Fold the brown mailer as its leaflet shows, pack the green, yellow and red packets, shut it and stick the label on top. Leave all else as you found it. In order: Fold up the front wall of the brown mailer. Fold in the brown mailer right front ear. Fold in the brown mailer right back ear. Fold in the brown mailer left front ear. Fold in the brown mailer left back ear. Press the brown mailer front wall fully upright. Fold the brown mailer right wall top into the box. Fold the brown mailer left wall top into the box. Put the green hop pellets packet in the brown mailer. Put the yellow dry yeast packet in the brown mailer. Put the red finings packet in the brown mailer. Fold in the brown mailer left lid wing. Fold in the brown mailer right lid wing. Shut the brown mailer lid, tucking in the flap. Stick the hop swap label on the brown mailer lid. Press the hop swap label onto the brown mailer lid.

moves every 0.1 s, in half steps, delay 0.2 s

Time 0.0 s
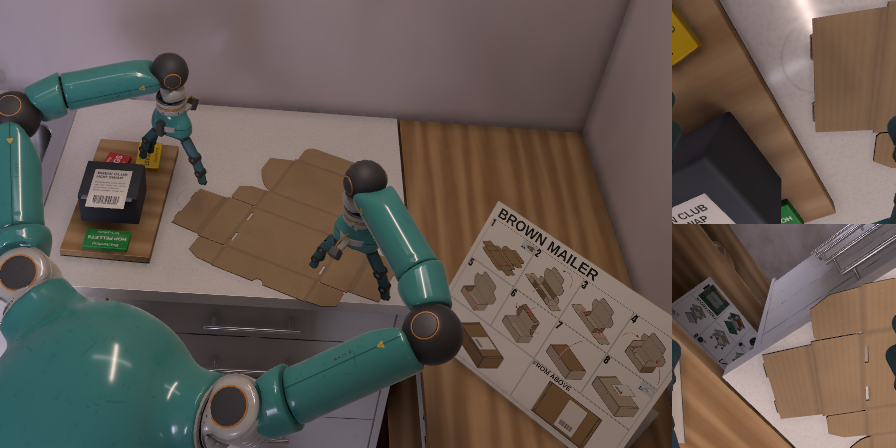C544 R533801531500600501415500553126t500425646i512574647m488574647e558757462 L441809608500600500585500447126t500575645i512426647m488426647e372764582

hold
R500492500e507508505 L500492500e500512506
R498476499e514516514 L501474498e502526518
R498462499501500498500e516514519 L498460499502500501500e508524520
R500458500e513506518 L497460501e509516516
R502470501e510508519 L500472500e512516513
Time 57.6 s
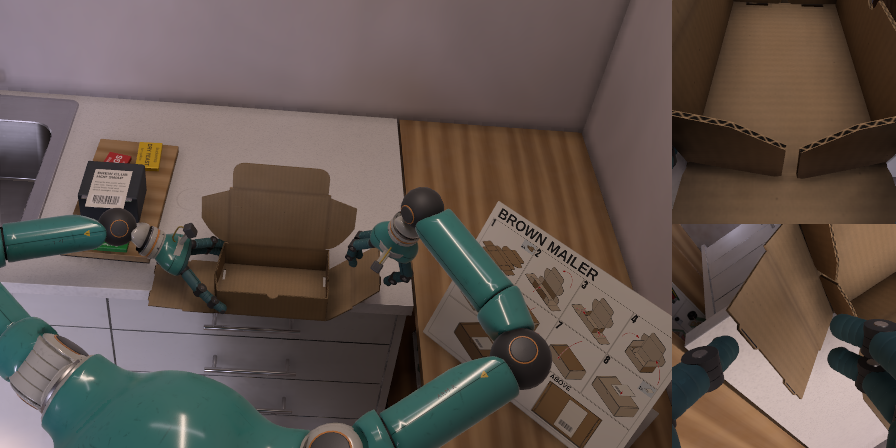C544 R547804536474592528418463544056t500463645i512536646m488536646e596766454 L474827546588547495494501400126t500579643i512426646m488431647e355796517

R562536493496526522500
R539524499499516515500
R513510500
hold
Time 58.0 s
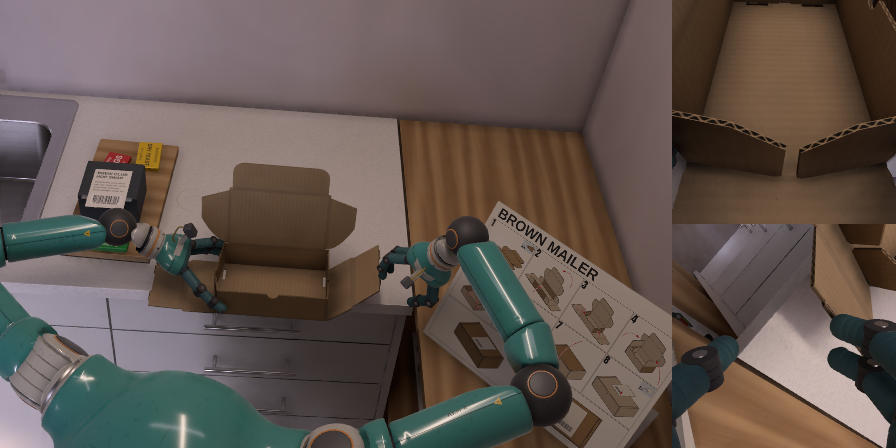C544 R559810534464588531433453558056t500463645i512536646m488535646e601770445 L474827546588547495494501400126t500579643i512426646m488431647e355796517

hold
hold
R500500500
R499500497
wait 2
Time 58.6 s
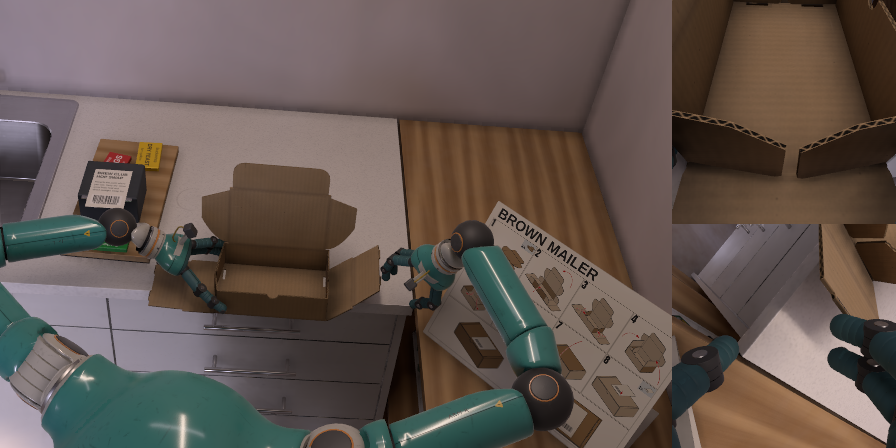C544 R559810534464588531433453558056t500463645i512536646m488535646e601771444 L474827546588547495494501400126t500579643i512426646m488431647e355796517

R500500500
hold
R500502500 Lt500476507i500506502m500533504
R499528497498500499500 Lt500480507i500504502m500528505
R496558494 Lt500484506i500503501m500524504
R487566495 Lt500486505m500522504
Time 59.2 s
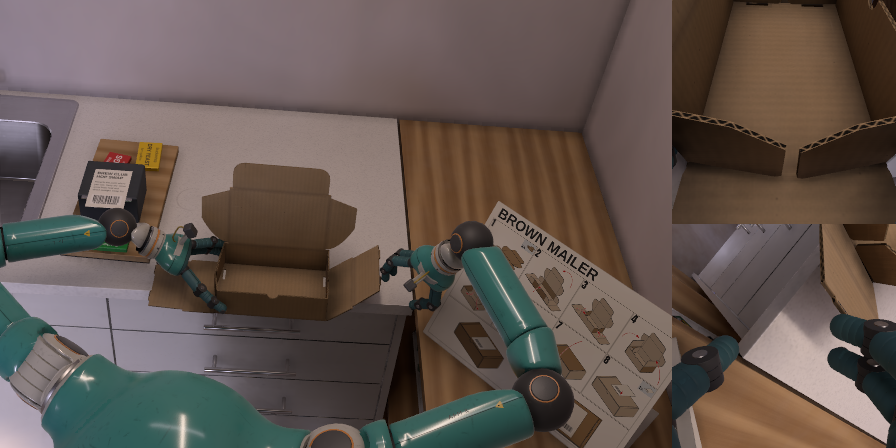C544 R558813533465588531433453558056t500463645i512536646m488536646e601771444 L474827546588547495494501400126t500579643i512426646m488431647e355796517

R475554497500498500500 Lt500487505i500503501m500520504
R473526503500486500500 Lt500488505m500519504
R479498505500472500500e492500527 Lt500489505
R482484508498464499500e489494530 Lt500489504i500502501m500518503
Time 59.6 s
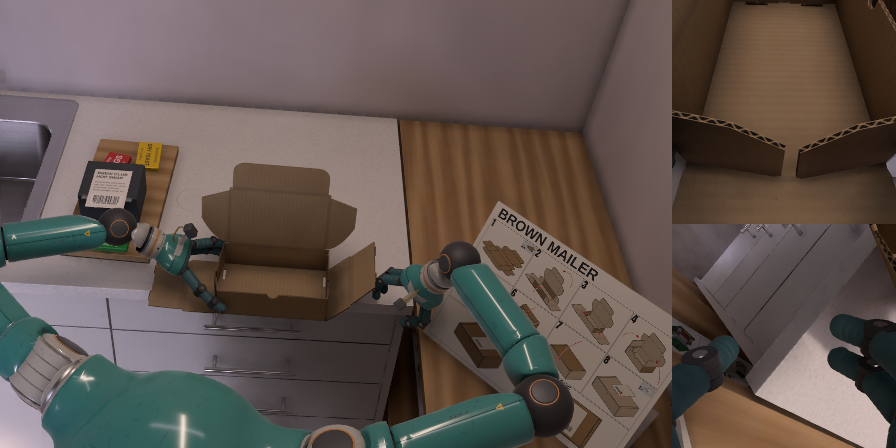C544 R554823533463588528429453553056t500463645i512536646m488535646e602775445 L474827546588547495494501400126t500579643i512425645m488430647e355796517

R481480510499462497500 Lt500489504m500518504
R481482512498462495500
R482476515499464491500 Lm500517504
R479478516497466486500
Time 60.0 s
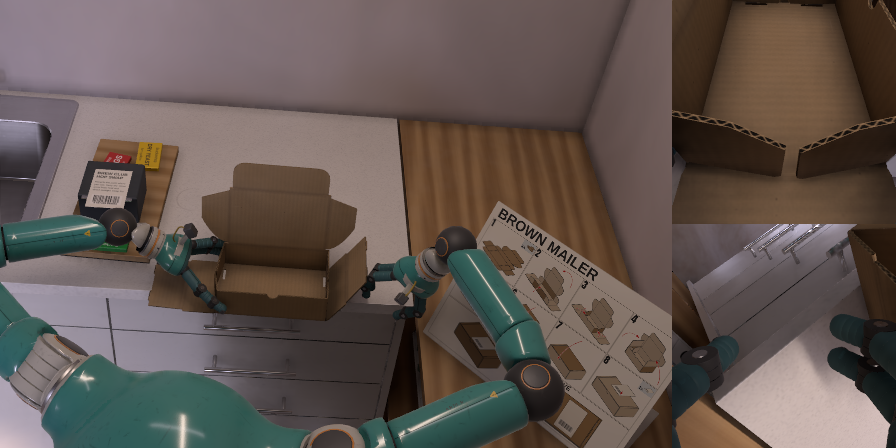C544 R550819534459589517417455534056t500463645i512536646m488535646e598774454 L474827546588547495494501400126t500579643i512425645m488430647e355796517

R479478518496468483500i500500501
R476476519496468483500
R473474520497470484500
R460468515498478489500
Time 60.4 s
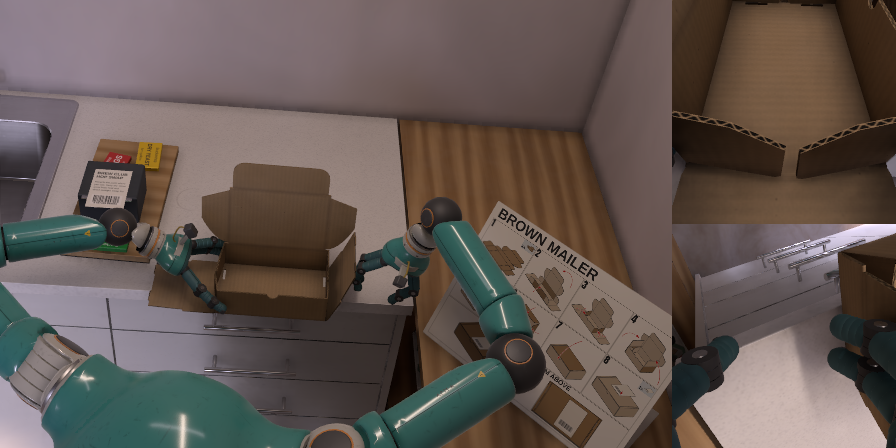C544 R545814538467594504406467510056t500463645i512536647m488535646e592772466 L474827546588547495494501400126t500579643i512425645m488430647e355796517

R448464508498486493500
R438468505i500501500e469474527
R435482503500498500500m500501500
R434506501500500504500
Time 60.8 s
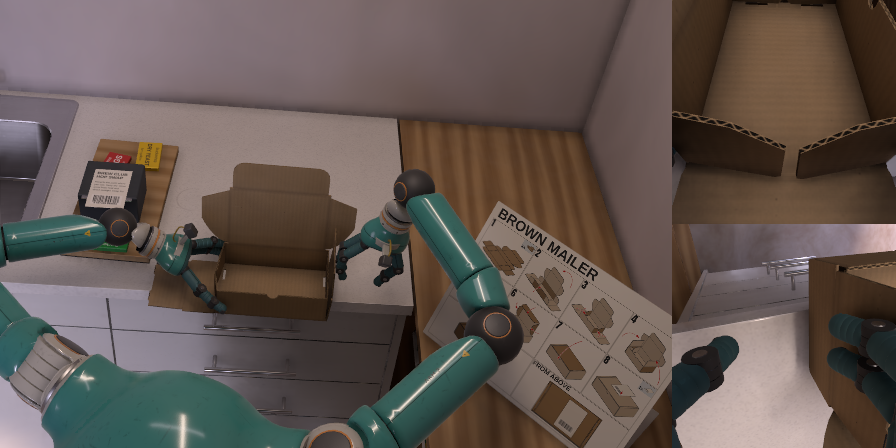C544 R535807539472596500404472502055t500463645i512535647m488535646e584768474 L474827546588547495494501400126t500579643i512425645m488430647e355796517

R435530502500500506500
R451546501500500506500
R464552499499500508500i500504500m500503501
R481536499
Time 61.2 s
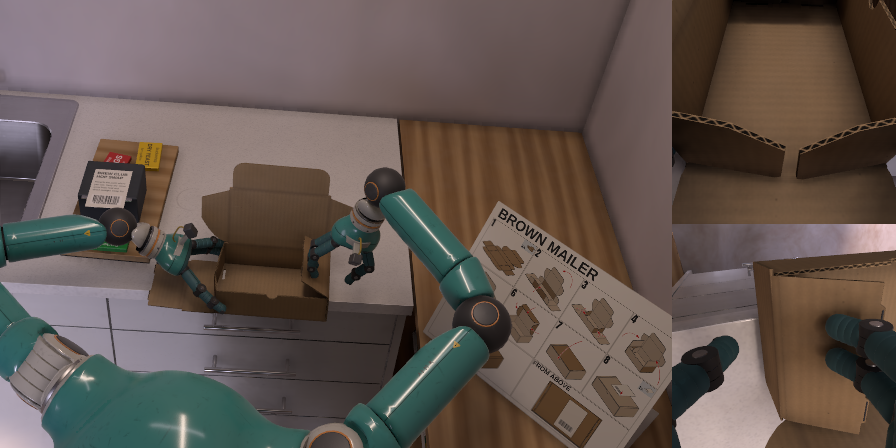C544 R522812540469595500405469501054t500463645i512533647m488535646e581770478 L474827546588547495494501400126t500579643i512425645m488430647e355796517

Ri500504500m500501500
R499504502i500501500
hold
Rt500503500i500497500m500497500
R500506500501502498500t500505500i500495500m500495500
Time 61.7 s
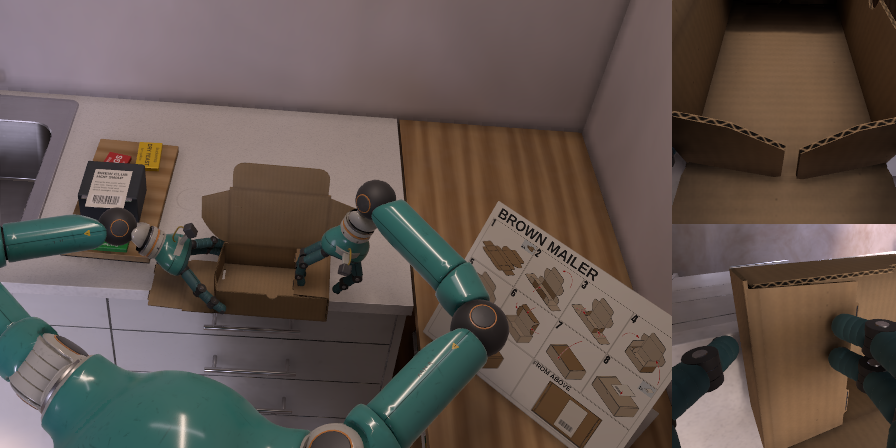C544 R519816540466594500406466501057t500463645i512537647m488536646e581772479 L474827546588547495494501400126t500579643i512425645m488430647e355796517

R498512499501502496500t500505500i500495500
R496516499500500487500t500505500i500495500m500495500
R496520499499500478500t500505500i500495500m500495500e480484514
R498526499498500471500t500501500i500495500m500495500e471480521
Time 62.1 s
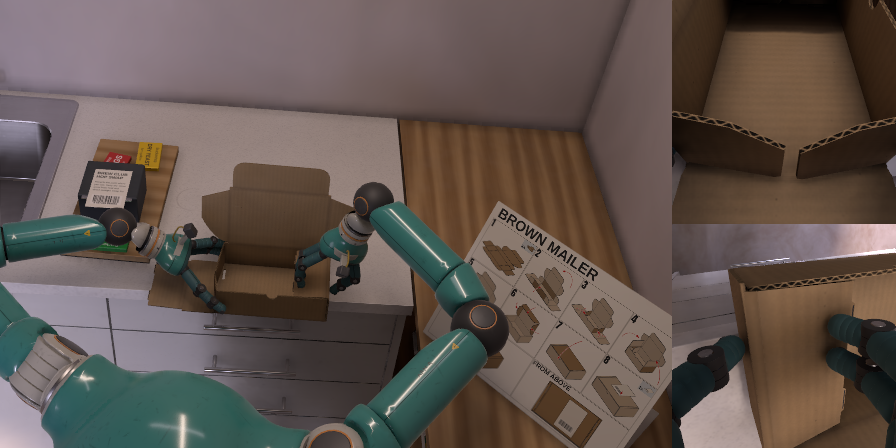C544 R519818539470595501405470502049t500468646i512534647m488534646e581772479 L474827546588547495494501400126t500580643i512425645m488430647e355796517

R500528500499500470500t500506499e468484524
R500528500500500472500e471488521
R503524499498500476500t500507499i500497500m500497500
R506520500498500482500i500496499m500496499
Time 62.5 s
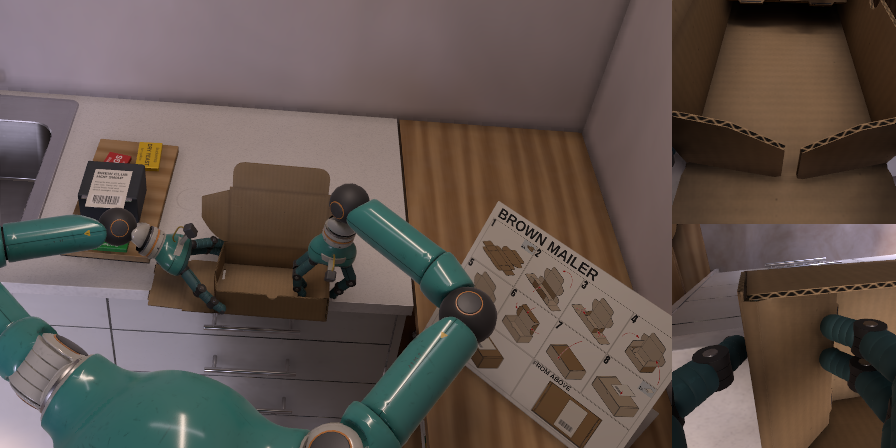C544 R519824539492600500400492502040t500472645i512530647m488530646e575769483 L474827546588547495494501400126t500580643i512424645m488430647e355796517

R506516500499500487500i500495499m500495499
R506510500501500492500t500504499i500495499m500495499
R508508501m500496500
R511504500499500497500t500503500i500497500
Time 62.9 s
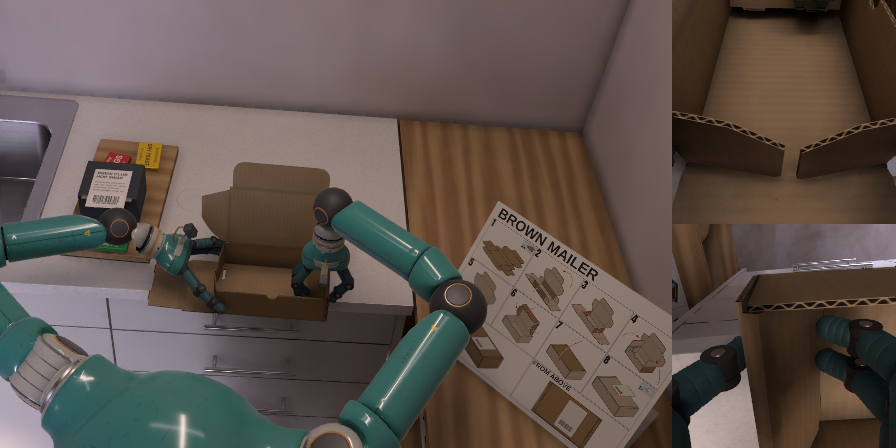C544 R520826539499600500400499502033t500476645i512526646m488526646e572768485 L474827546588547495494501400126t500580643i512424645m488430647e355796517

R511502500t500503500
R508502501t500503500i500497500m500497500
R508502501t500503500i500496500m500496500
R506500500t500503499i500495499m500495499
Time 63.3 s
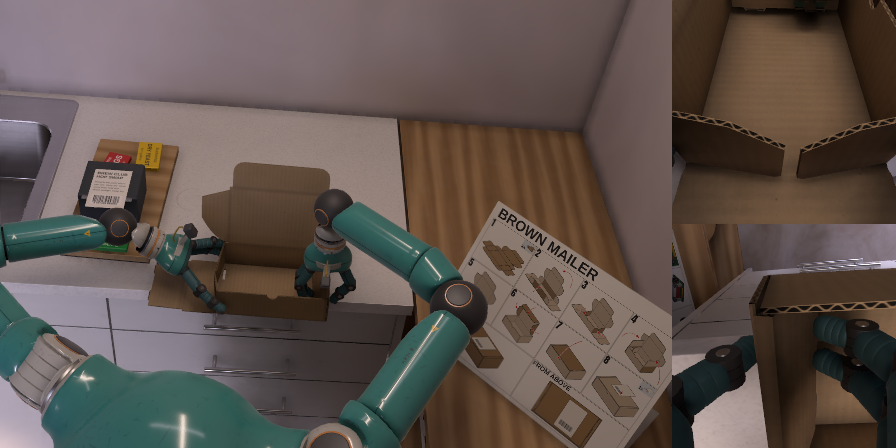C544 R522827539500600499400500502027t500480644i512525646m488525646e573768485 L474827546588547495494501400126t500580643i512424645m488430647e355796517

Rt500504499i500494499m500494499
Rt500504499i500494499m500494499
Rt500504499i500494499m500494499 L500500500500500500500
Rt500505499i500493499m500493499
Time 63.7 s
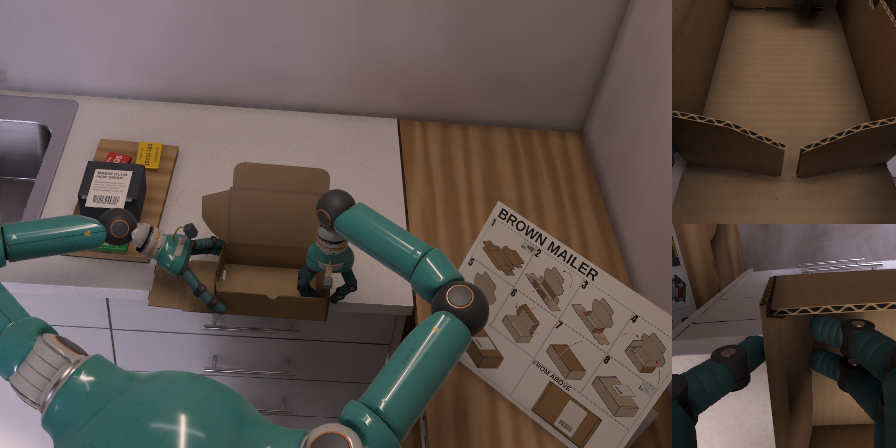C544 R523827539500600499400501502021t500484643i512522646m488522646e573768484 L474827546588547495494501400126t500580643i512424645m488430647e355796517

R500500500t500505498i500493498m500493498
Rt500506498i500493498m500493498
Rt500507498i500493498m500493498
Rt500507498
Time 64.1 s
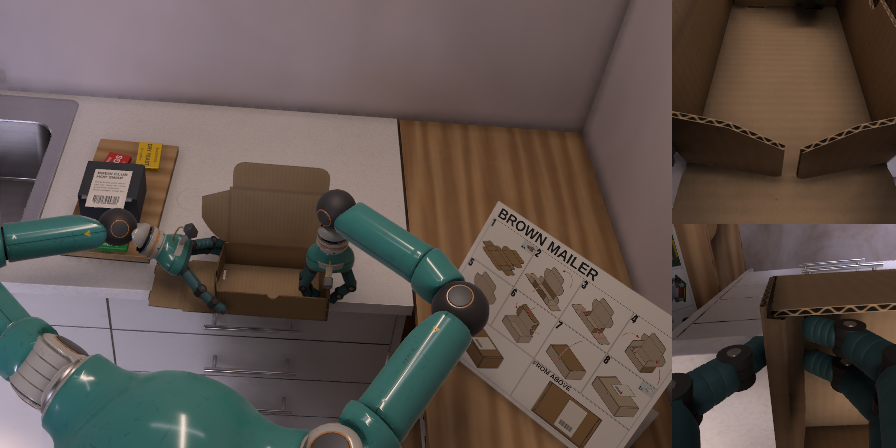C544 R523827539501600499400501502012t500487643i512516645m488517645e573768484 L474827546588547495494501400126t500580643i512424645m488430647e355796517

Rt500508498i500494499m500494499 L500502500t500480507i500510504m500525505
R497500501501500503500t500509497i500494499m500494499 L500504500497500501500t500469509i500518506m500534505
R497498503t500510496i500494498m500494498 Lt500468509m500535505
Rt500512495i500493498m500493498 Lt500464509i500521505m500539502
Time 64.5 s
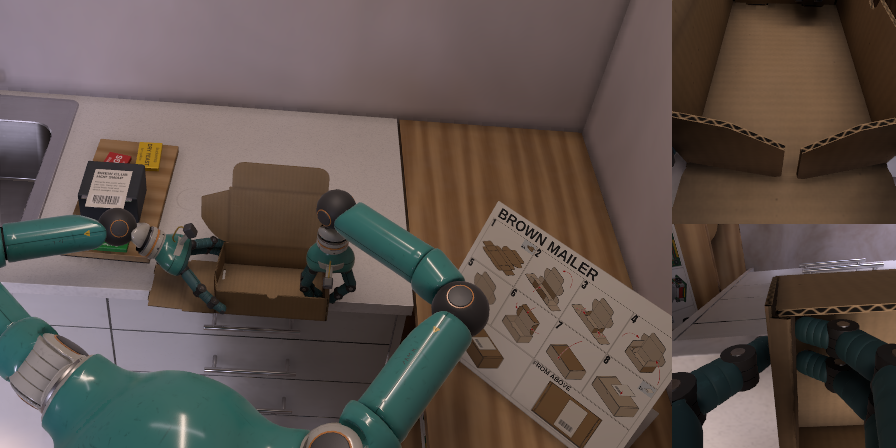C544 R523827539500600500400500502007t500489643i512513645m488513645e574769484 L474827546588547495494501400126t500579643i512426646m488431647e355796517

Rt500513495i500493498m500493498 L500506500i500520505
R496496500t500513494i500493498m500492498 Lm500540502
Rt500514493i500491497m500491497
R496496500t500515492i500490496m500490496
Rt500516492i500489496m500489496
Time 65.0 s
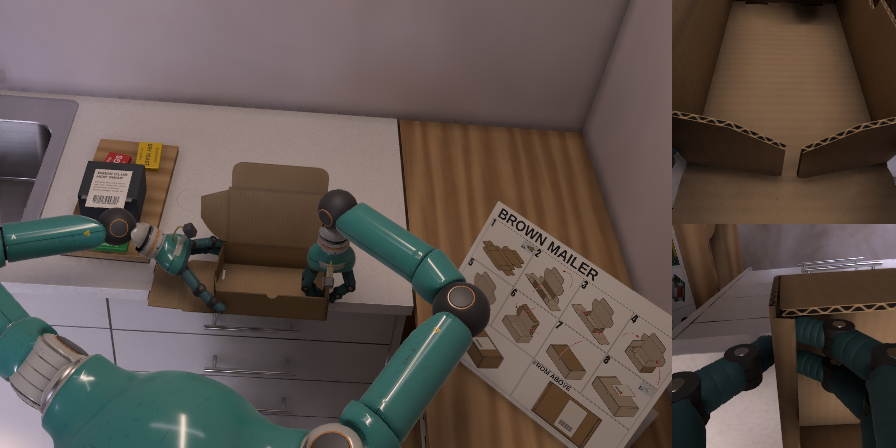C544 R523827539500600500400500502004t500490643i512512645m488512645e574768484 L474827547588547495494501400126t500579643i512429646m488432647e355796517

Rt500517492 Li500516505
Rt500518491i500488496m500488496
Rt500519490i500488495m500488495
Lt500466509i500515505m500538503
Ri500487494m500487494 Lt500484506i500507503m500518504
Rt500515493i500490496m500490496 Lt500501500i500501500m500499500
R497500501t500512494i500493497m500493497 Lt500501500i500499500m500498500
R497502501t500510496i500495498m500495498 L501504498t500502499i500499500m500498500
Rt500509496i500496498m500496498 L474496495495496507500t500502498i500498500m500497500
R496502500t500508497i500497499m500496499 L431486491493488514500t500505496i500494497m500490496
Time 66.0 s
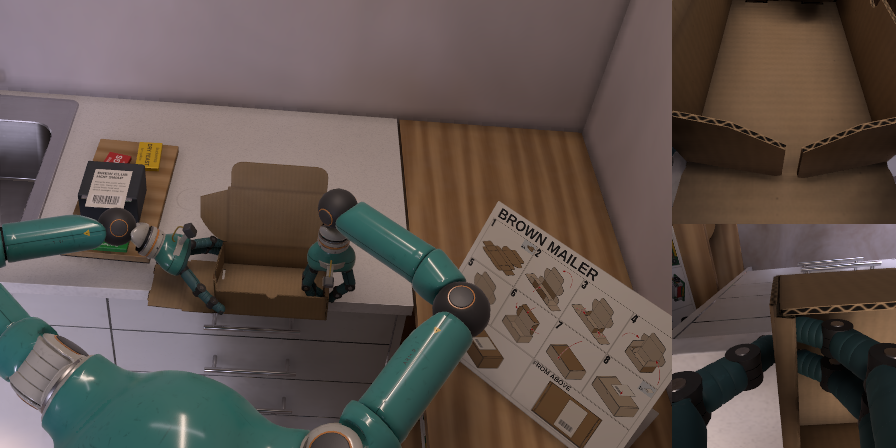C544 R523826539500600500400500502004t500490644i512512646m488512646e574769484 L474827547588547495494500400126t500582642i512425645m488429646e355796517

Rt500506497 L419472487482478521500t500503497i500493497m500491496
Rm500496498 L437464485465470525500t500499501i500495498m500494497
R502502501t500507497m500495498 L462460488457464524500i500499500
L480462490457460523500t500497503
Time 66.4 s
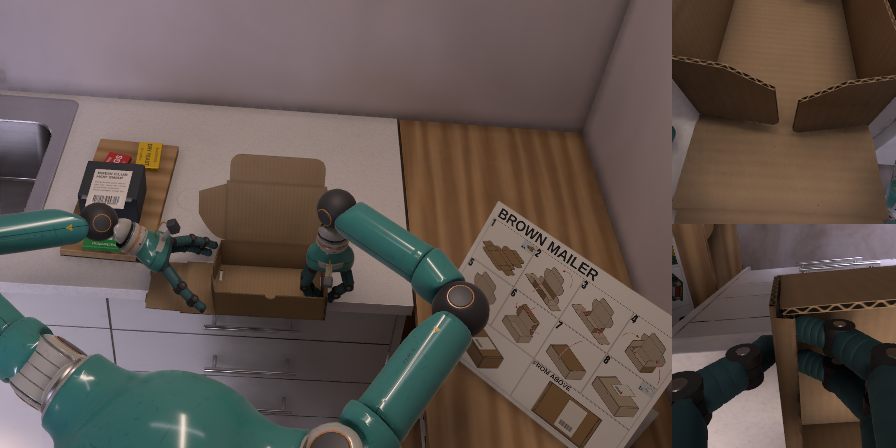C544 R522827539500600500400500502005t500491644i512513646m488513646e573769484 L461824544582557499507489401126t500586638i512419642m488420643e348779506

Rt500506498 L495462492460456521500
L510464491464454523500t500498501
L524464492468452522500
Rm500496499 L536464494471448521500
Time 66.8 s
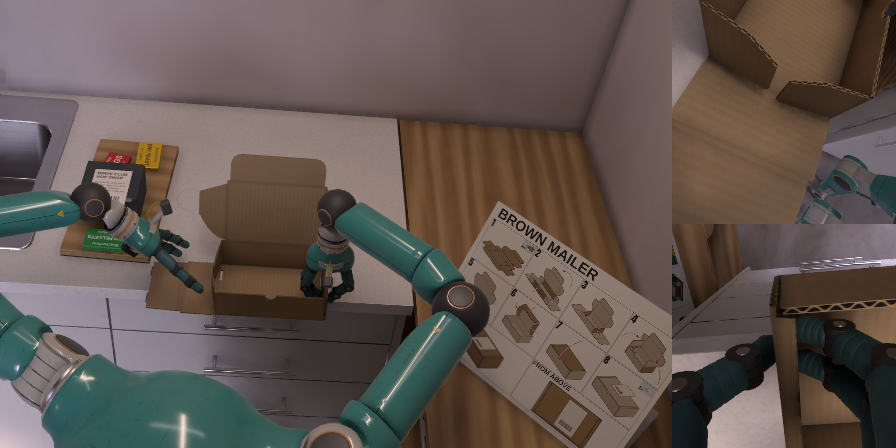C544 R522827539500600500400500502005t500491644i512513646m488513646e573769484 L457816542570571503540464416126t500583641i512419643m488419643e350776508

L543464494473444522500e573514580
Ri500497499 L547466494475444523500
L555472497475444523500
L564482500473444522500
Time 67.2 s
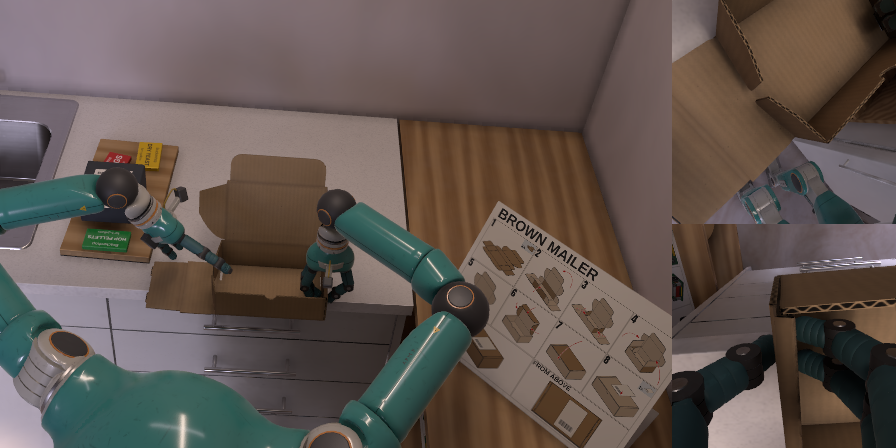C544 R522827540500600500400500502005t500491644i512513646m488514646e574769484 L466807541551585512577460451126t500582642i512419643m488419643e364779524

L576498507473444520500
L591514514475444516500
L602524519475444514500
L606528520477444515500
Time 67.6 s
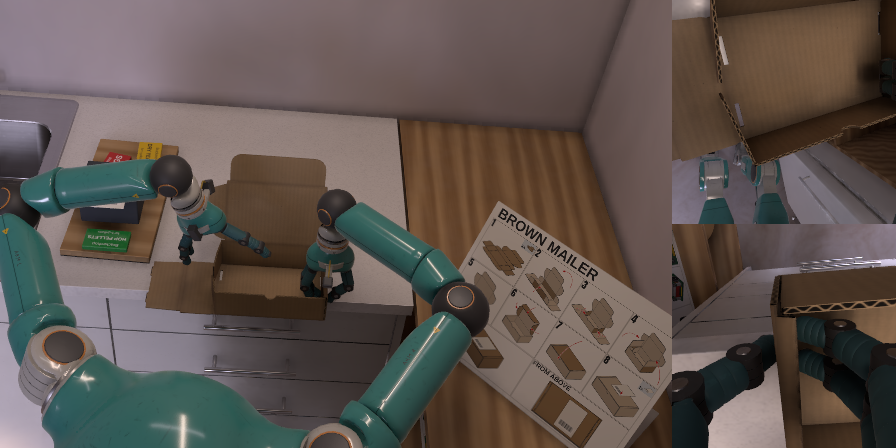C544 R522827540500600500400500502005t500491644i512513646m488514646e573769484 L479806542534593512594467489126t500582642i512419643m488419643e392777539

L599534515481454512500
L584542510489474507500
L556536504495488502500
L525516501
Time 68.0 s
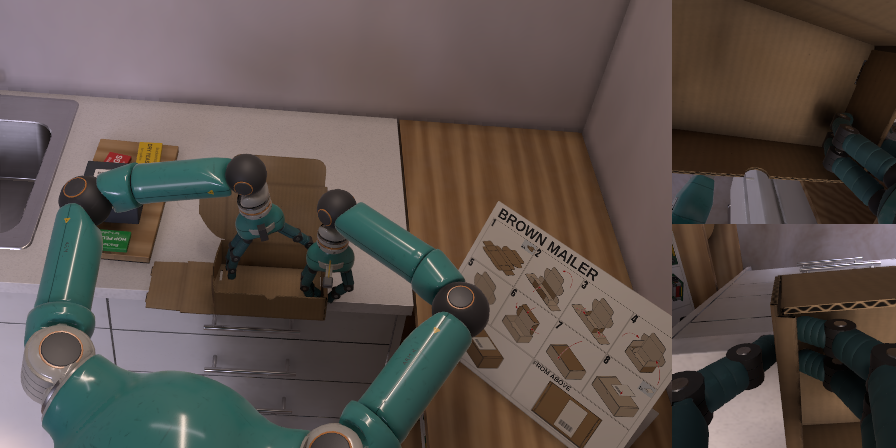C544 R523827540500600500400500502005t500491644i512513646m488514646e574769484 L502814545519598506593479530126t500582642i512419643m488419643e419778542

hold
hold
hold
hold
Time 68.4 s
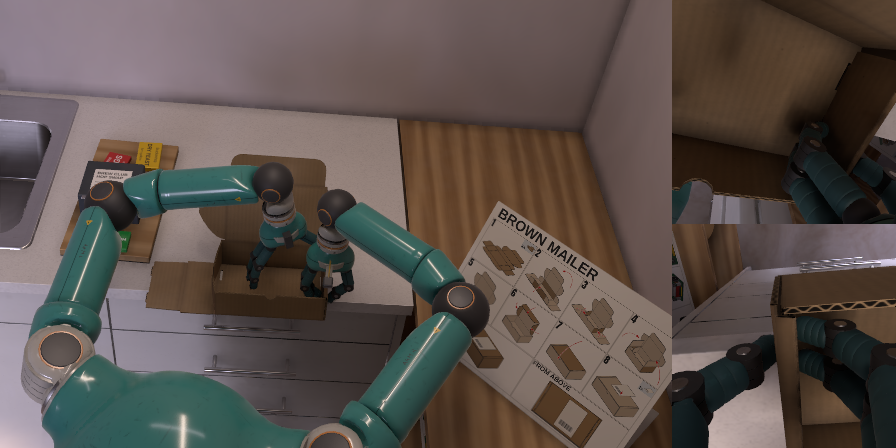C544 R523827540500600500400500502005t500491644i512513646m488514646e574769484 L506816546519598506593480532126t500582642i512419643m488419643e422779542

hold
L498500499
hold
hold
hold
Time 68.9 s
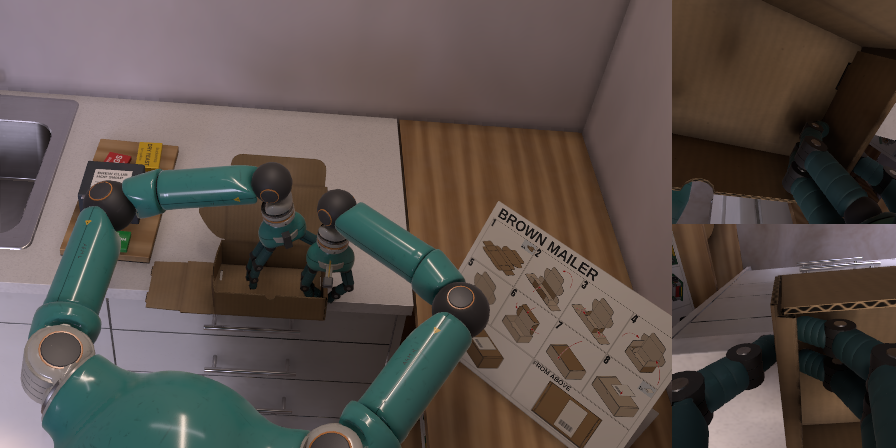C544 R523827540500600500400500502005t500491644i512513646m488514646e574769484 L505816545520598506593479531126t500582642i512419643m488419643e421779542

L496506499500498500500
L494514498
L492518499500496500500
L491516501e489500500
L494518500
